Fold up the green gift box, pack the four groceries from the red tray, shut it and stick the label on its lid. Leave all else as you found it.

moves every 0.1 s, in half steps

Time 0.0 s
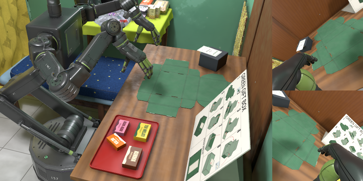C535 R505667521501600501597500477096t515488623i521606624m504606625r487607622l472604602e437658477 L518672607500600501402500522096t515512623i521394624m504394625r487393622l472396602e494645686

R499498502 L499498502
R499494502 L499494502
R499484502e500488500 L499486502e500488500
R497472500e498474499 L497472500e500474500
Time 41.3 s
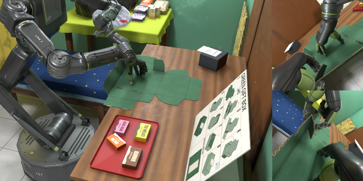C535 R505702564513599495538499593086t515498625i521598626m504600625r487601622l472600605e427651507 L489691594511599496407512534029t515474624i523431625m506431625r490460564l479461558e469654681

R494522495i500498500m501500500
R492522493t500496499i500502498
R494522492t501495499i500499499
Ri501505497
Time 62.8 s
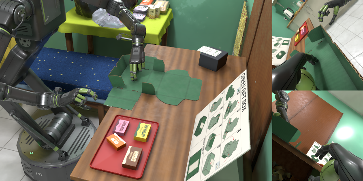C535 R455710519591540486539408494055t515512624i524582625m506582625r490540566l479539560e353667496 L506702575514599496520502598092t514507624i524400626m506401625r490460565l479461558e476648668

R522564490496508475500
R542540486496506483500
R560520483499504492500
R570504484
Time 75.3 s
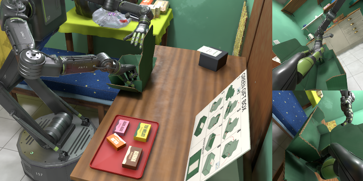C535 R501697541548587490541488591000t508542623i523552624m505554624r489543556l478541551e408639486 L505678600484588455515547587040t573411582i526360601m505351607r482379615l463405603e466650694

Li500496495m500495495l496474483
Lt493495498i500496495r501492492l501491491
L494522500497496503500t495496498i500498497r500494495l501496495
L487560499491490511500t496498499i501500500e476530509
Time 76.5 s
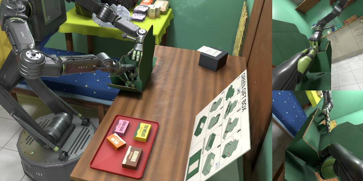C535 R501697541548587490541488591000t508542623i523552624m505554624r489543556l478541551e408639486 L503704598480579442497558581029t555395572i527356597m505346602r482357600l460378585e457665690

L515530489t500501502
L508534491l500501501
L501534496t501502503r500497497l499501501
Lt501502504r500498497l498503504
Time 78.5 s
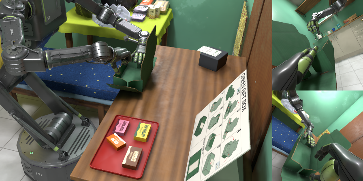C535 R488668529523593528541465584044t514517624i524576626m506577625r490541564l478540558e399631479 L506705595483579441499560580030t557396574i527356597m505346602r482355597l458377584e459667685

R470508407520500502500r500499503
R471520406517500502500r500500501l501500501e464510492 Lt504505504l498507507
R473532410516500500500r500499501e477510496 Ll499507507
R478550422511500502500 Lt505504503
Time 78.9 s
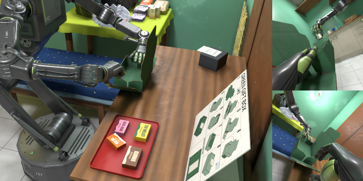C535 R482671512523589539541455579045t515517624i524576626m506577625r490541566l479539559e391634478 L506705595483579441499560580030t555396575i527356597m505346602r482355597l459378585e459667685

R483570440
R491580465502500501500 Lt507504502
R496582486500500500500 Lt504504503l499506506
R504564511
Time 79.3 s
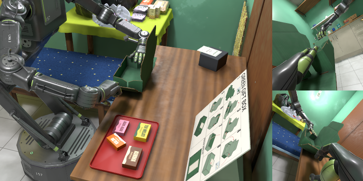C535 R479690503522588542542453578045t515517624i524576626m506577625r490540566l479539559e392641480 L506705595483579441499560580030t556396574i527356597m505346602r482355597l460379586e459667685

R511536533 Lt504504503
R516496554e503496500 Lt504503503
R520458568496500502500e501478493 Ll499505506
R525444575495496503500e512476495
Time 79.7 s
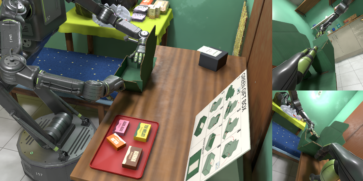C535 R483687515522589540542454579045t515517624i524576626m506577625r490540566l479539559e393641481 L506705595483579441499560580030t556396574i527356597m505346602r482355597l461378585e459666685

R529456576492488503500e533484505 Lt504504504l499506507
R535472576492484503500e553490515 Ll498505506
R540480575490482505500
R543490569490482505500 Lt505505503
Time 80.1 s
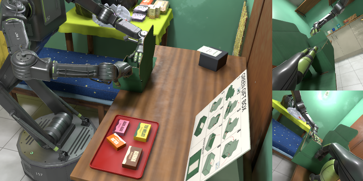C535 R490681530514592536533461586044t515517624i524576626m506576625r490540566l479539559e404639483 L506705595483579441500560580030t555396575i527356597m505346602r482355597l461376584e459667685

R541500563493482502500 Lt506505503l496505505
R533510553497486500500 Lt506504502l496506506
R521516545m500502500 Lt507504502
R514522536m500503500 Lt507504502l496506506
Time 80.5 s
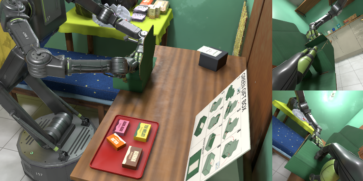C535 R495683540511593536526463589042t515517624i523573625m506575625r490540566l479539559e415640490 L506705595483579441499560580030t556396575i527356597m505346602r482355597l461376584e459667685

R509528532500500500500i500505500 Lt504503502l496506506
R506532524496500502500i501506500 Lt504503502l496507506
R504532517489500504500i501505500m500500501 Ll495507506
R503528508483500504500i500502500m500500501e512488505 Lt504503503l495506506
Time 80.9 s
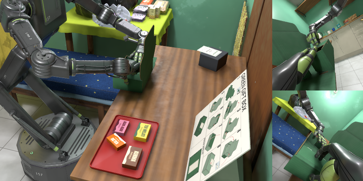C535 R497689545509594533526466590046t515517624i524578625m506578625r490540566l479539559e418642493 L506706595483579441499560580029t555396574i527356597m505346602r482355597l460378586e459667685

R502524504479500506500i500499500 Ll496507507
R502520501479500506500m500499500 Lt504504503l497507507
R500518500479500506500 Ll497507507
R501512498483500504500 L493534505l497506506
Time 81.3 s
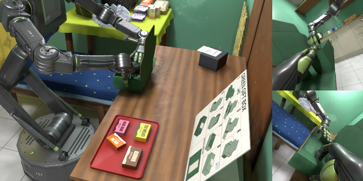C535 R497693545506598518527481594046t515517624i524577625m506578625r490540566l479539559e421639494 L506705595483579441500560580029t554396574i527356597m505346602r482355597l459378586e459666685

Lt504503503
Ri500499500m500498500 Lt505504503
Lt504503503
Lt502503503l498506506
R500504500495502496500t501504500 Lt504504503
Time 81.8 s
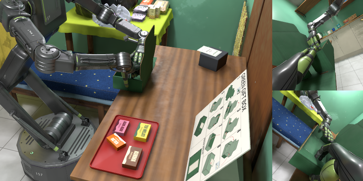C535 R497694545505599515527484595045t515517624i524577625m506578625r490540566l479539559e421638494 L506705595483579441500560580030t554396574i527356597m505346602r482355597l459377585e459667685

R497508503486508485500t501508499i499497500m500496499r500500498l500500499 Lt503503503
R496508505480510477500l500500498
R495508506480510474500t500506499i500496500m500496499r500500497
R495508506478510473500t499496501i500499501m500499501r500500501l500500501 Lt502503503
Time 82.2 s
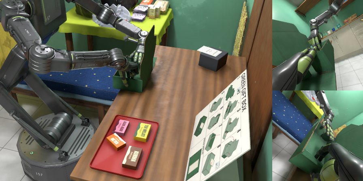C535 R496695545520598502532492595036t515524624i523575625m506574624r490540564l478540557e416636490 L506706595483579441500560580029t554396574i527356597m505346602r482355597l460378585e459667685

R496510507477510475500t500494501e488476484 Lt501503503
R498510506479506484500t500496501i500501500m500496501e502474494 Lt501502503l498505506
R500510503479502497500t500499500m500495500e514480505
R501512498476500506500t500501500i500498500m500499500e525486514 Lt502502503
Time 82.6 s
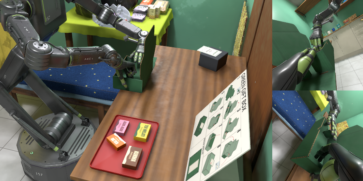C535 R496697546531594487536501593040t515519625i523575626m506573626r490540566l478539559e417631488 L506705595483579441500560580029t552396575i527356597m505346602r482355597l460376584e459667685

R501512496476500509500t501509499i500495500m500497499r500500499 Lt499502503
R503510497479500508500m500498499l501500499 Lt499501502l498509509
R503508497485502505500i500495499m500496499r500501498 Lt499501502l498509509
R503504497489500504500t500505499i500495499m500497499l501500498 Lt500501502
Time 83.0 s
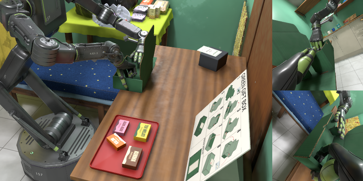C535 R496699545526592471536519591029t516526624i523571625m506570625r490540565l479539558e421629491 L506705595484579441500560580029t551395575i527356597m505346602r482355597l460378586e459667685

R501502498492500503500m500497499l500500499 Ll498506506
R501504498492500503500t500504499r500500499
R501506496490500505500t500504499i500496499m500496499 Ll498505505
Rt500506499r500500499l500500499
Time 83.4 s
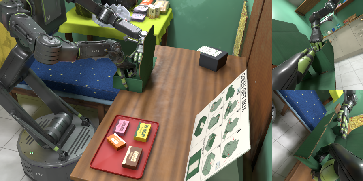C535 R496699545524591465535526590027t516527624i524570625m506569624r490541563l479539557e424628493 L506706595483579441500560580028t550395575i527356597m505346602r482355597l460378586e459667685

Rt500507498i499495499
R499506492t500508498m500495499r500500499 Lt501502502l498505505
R498506490500500500500t500509497i499494499
R498504490504500498500t500510497m500494499r500501499l501500499
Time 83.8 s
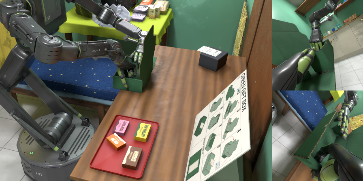C535 R496699545524591465535526590027t516528624i523570625m506569624r490540563l478540556e424628493 L506706595483579441500560580028t550395574i527356597m505346602r482355597l460378585e458667685

R498504490510500498500t500511497i500493499m500493499r500501499 Lt501502503
R498502490513500498500i500492498m500492498
R498500490514502496500t501511497i499491498r500500499
R498500490511502496500t501511497m500491497
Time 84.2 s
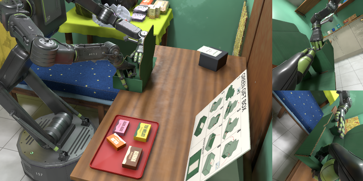C535 R495699544527593473535516592024t515531623i524570625m506569625r490541562l479540556e420630490 L506706595483579441500560580028t550394574i527356597m505346602r482355597l460377585e459667685

Rt501512497i499489498m499489497r500500499l500501499
Rt501513496m499488496r500500499
R500500494500500500500t502514496i499488498m499487496
Rt502516495i498487497m500487495r500500499 Ll497505505
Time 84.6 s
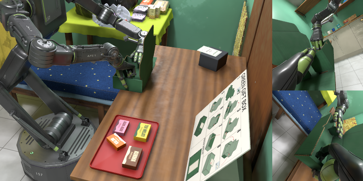C535 R495699544527593475535514592022t515532623i524569625m506568625r490541560l479541555e419630490 L506706595483579441500560580028t550394574i527356597m505346602r482355597l460377585e459667685

Rt502517495l500500499
Rt502517494i498487496m500487495
Rt502518494i499486496m499486495r500501499
R501502496t503520492i499485495m499485494
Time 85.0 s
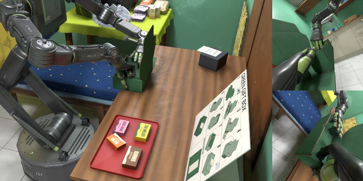C535 R495699544528593475535514592019t515533623i523567625m506567625r490541560l478541554e419630489 L506706595483579441500560580028t550394574i527356597m505346602r482355597l460377585e459667685

Rt503521492i499485496m499485494r500500499 Ll497505506
Rt503523491m499485494l500500499
Rt503524491i498486496
Rt503526490i498486496m500486494
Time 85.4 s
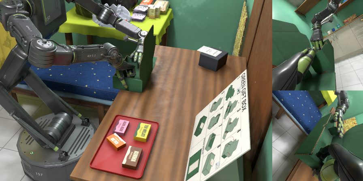C535 R495699544527593475535514592015t516534623i524563625m506563624r490542558l478541553e419630490 L506705595483579441500560580028t550395575i527356597m505346602r482355597l460375582e459667685

Rt503527489i498486495m500486494 Ll497508509
Rt503528488i498485495m500485494 Ll497509509
Rt503530487i498485495m499485494r500500499l501501499
Rt504530486m499485493
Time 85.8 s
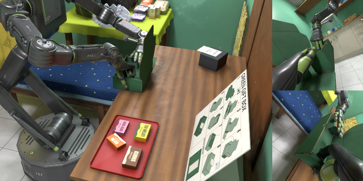C535 R495699543527593475535515592010t516535623i524560624m506560624r490543558l478541553e419630490 L506705595484579441500560580028t550395575i527356597m505346602r482355597l460377585e458667685

Rt504531485
Rt504531484 Ll498505505
Rt504534482i497488495m499487493
R502502501504500498500t504535482i497487495m499486493
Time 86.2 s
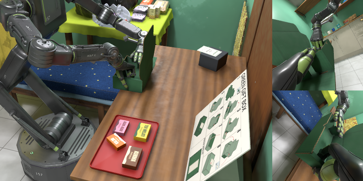C535 R495699543527593474535515592004t516537623i523556623m505556623r490544557l479541552e419630489 L506706595483579441500560580028t550395574i527356597m505346602r482355597l460378585e458667685

R503500500511500496500t504536481r500499499l500500499
R503498500519502493500t505536480i498486494m501485492
R503496497522502493500t506537480
R503494497521502492500t506538479r500499500
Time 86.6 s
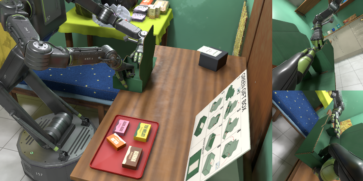C535 R495698543530594481536507593004t515536623i522555624m501556623r490544556l478542551e415632487 L506706595483579441500560580028t550395574i527356597m505346602r482355597l460377585e459667685

R505496497514502493500
R504496498508502497500
hold
R504498498
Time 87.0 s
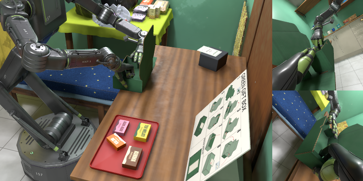C535 R495698543532594487535501594004t515536623i521554623m501555623r490544556l478541551e413633487 L506706595483579441500560580028t550395574i527356597m505346602r482355597l460377585e458667685

Rt505538478i499489494m504485491
hold
hold
R503498500t503538479i499488495m498487493
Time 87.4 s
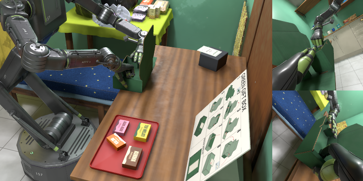C535 R495698543533594487536500593003t516537623i522555623m509555623r490544556l478541551e413633486 L506706595483579441500560580028t550395574i527356597m505346602r482355597l460377585e459667685

Lt501501502l498505506
R503500500502500501500t501532484i499491496m497489494 L493530502
R503506500493500505500t500525489i498495498m499492496r500499499 L493524496e505498494
R504512501486502507500t499518493i499498499m500495497 L491516492t500502502l499506506
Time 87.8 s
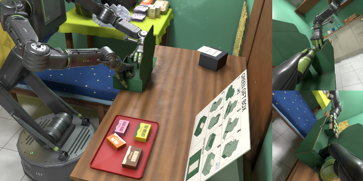C535 R495698543532594485536503593004t516537623i523555624m506556624r490544556l478541551e414632487 L506705595484579441500560580028t551395575i527356597m505346602r482355597l459375583e459666685

R504518501482502508500t498514495i499499500m500496498 L491506492t499501501l499507507
R503522500483500507500t498512496i500501500m500498499 L491496492
R501524498488500505500t498510497m500499501 L491486495t502499499l501505505
R501526498493500505500t501509497i500499499m500499500 L491482498t503499499l501503502
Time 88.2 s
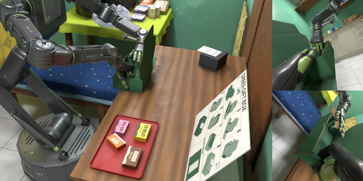C535 R495699543528593475536514592006t515536623i523557624m506556623r490543554l478541551e418631489 L504703593482580442499558581029t551396576i527356597m505346602r482355597l458383592e459665687

R498528499495500503500t501508498i500499500r500500502 L494486498t505500499
R497528497496500505500 Ll501496495
R497530497m500499500 Ll501493493
R495528496t501509497 Lt498499500
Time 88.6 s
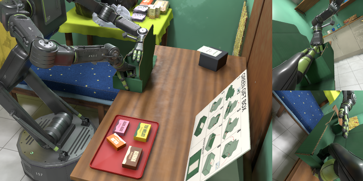C535 R496701543528592472536517592008t515533624i523556624m506556623r490543553l478541551e420631490 L503701593481580443498558582030t555396575i527356597m505346602r482355597l461382591e460664687

R494528495t501509497 Lt501500500l500495494
Lt501500500l500496495
Rm500501500 Ll500496495
Ri500501500 Lt502501500
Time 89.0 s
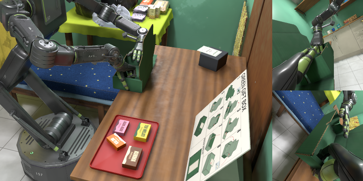C535 R496701543528592472536517592008t515533624i523556624m506556623r490543552l478541551e420631490 L503701593481580443498558582030t556396575i527356597m505346602r482355597l461378587e460664687

Rt501509498 Lt501500500l499497495
Lt499500500l499497495
R493524496
Lt500500499l498498495
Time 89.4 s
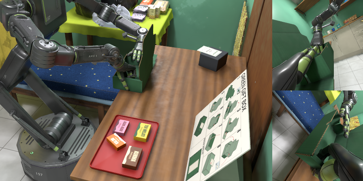C535 R496701543528592472536518592009t515533624i523556624m506557623r490543552l478541551e420631491 L503701593481580443498558582030t557397574i527356597m505346602r482355597l461377585e460664687

R493526496 Lt499499500l498498495
R493528496 Lt498499500l498497494
R493530496 Ll499497494
Lt500501500l499497493
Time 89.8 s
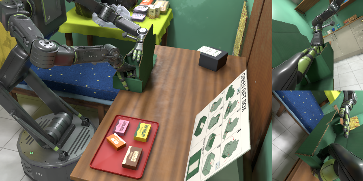C535 R496701543528592472536517592009t515532624i523556623m506557623r490543552l478541551e420631491 L503701593481580443498558582029t555396574i527356597m505346602r482355597l459375583e460664687

R493532496 Lt501500500l499497493
Ll499497493
Ll500499498
R492530493 Ll500501500
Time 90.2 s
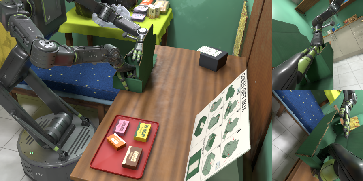C535 R496701544528592472536517592009t515531624i522555623m506557623r490543553l478541551e420632491 L503701593481580443498558582030t556396574i527356597m505346602r482355597l459374581e460664687

Ll501501501
R492532493 Ll501501501
hold
R492534493 Ll500500498
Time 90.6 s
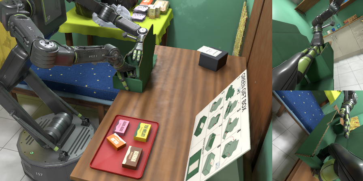C535 R496701544528592472535517592009t515531625i522554623m506557623r490543553l478541551e420632491 L503701593481580443498558582030t556396574i527356597m505346602r482355597l461378586e460664687

R491536492 Ll500499497
R491536492 Ll499499497
Ll499498496
Ll499497495
Ll499496493
Rt501511498m500500501 Ll499496493
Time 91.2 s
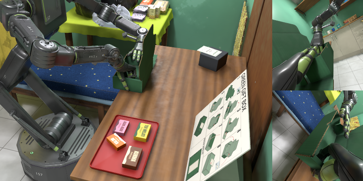C535 R496702544528592472535517592010t515531625i522554622m506557623r490543554l478541551e420632491 L503701593480580443498558582030t556396574i527356597m505346602r482355597l460376584e460664687

R491528492t501509498i501504502e494506498 Ll500498497
R491516492503500503500m500501501r500499503l500500501e495498496
R491506492506502502500t501508498i501504502r500499504 Ll500501501
R492496493507502501500l501499502
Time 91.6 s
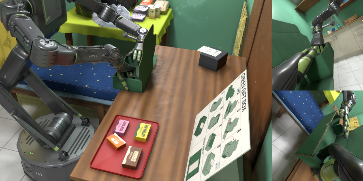C535 R496701543527593473535516592011t514531625i523556624m506557624r490543555l478541552e420630490 L504701593480580443498558582030t556396574i527356597m505346602r482355597l460377586e460664687

R492496493i501504501r500499504
R495498496504500498500t501507498r500498504
Rl501500501
hold
